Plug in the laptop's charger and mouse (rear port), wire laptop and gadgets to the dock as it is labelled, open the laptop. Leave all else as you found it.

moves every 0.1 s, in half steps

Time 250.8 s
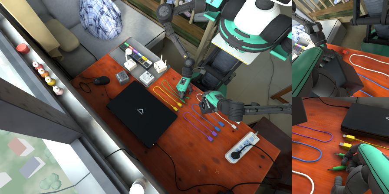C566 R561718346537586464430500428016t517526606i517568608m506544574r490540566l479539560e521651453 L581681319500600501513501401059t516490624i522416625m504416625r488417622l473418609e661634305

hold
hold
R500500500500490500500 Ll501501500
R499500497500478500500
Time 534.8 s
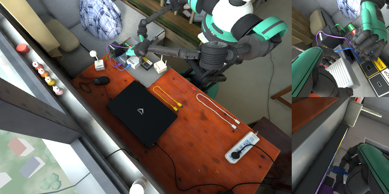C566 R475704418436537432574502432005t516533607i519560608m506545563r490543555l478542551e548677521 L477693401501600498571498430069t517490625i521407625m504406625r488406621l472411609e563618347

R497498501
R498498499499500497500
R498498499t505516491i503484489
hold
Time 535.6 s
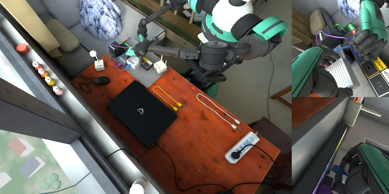C566 R475703418436538433573504432005t519532607i518559607m506545563r490543555l478542551e548677521 L477693401501600498571498430069t516490625i521407625m504406625r488406621l472411609e563618347

R500498500509500511500
R501498498511500512500
R501498498512500510500t501515492i503487492
R501498498510500509500t500510495i502491495
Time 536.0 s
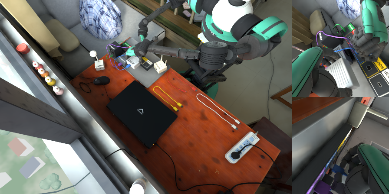C566 R475703418433537436573514433005t520532607i518559607m506545563r490543555l478542551e546674523 L477693401501600498571498430069t515490624i521407625m504406625r488406621l472411609e563618347

Rt500507497i501493497
R502498501501500503500
hold
hold
hold
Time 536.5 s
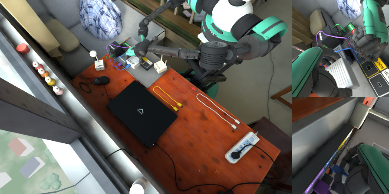C566 R475703418432537436572517433005t520532607i518559608m506545563r490543555l478542551e546673524 L477693401501600498571498430069t515490624i521407625m504406625r488406621l472411609e563618347

R500498500497498501500
R500500500494498505500
R503500499493498508500
R503500499493496508500
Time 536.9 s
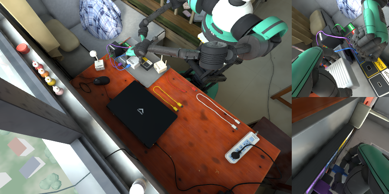C566 R475703418432534435573517433005t520532607i518559607m506545563r490543555l478542551e548675523 L477693401501600498571498430069t515490624i521407625m504406625r488406621l472411609e563618347

R503500499494498506500
Rt499507496
R502502501
hold
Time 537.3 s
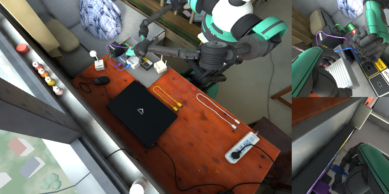C566 R475703418432529433573518434005t519532607i518559608m506545563r490543555l478542551e550677522 L477693401501600498571498430069t515490624i521407625m504406625r488406621l472411609e563618347

R500502500
R501502498
R501504498500498500500
R502504501500496500500
